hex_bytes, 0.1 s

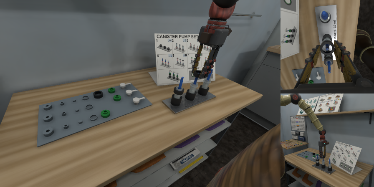R 285 234 533, 0 100 -1, 46 0 -89, 43. Base. Camera 397, 3 57 82, 100 -6 0

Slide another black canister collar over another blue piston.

7FD80A85D7F38027DEB14800800800
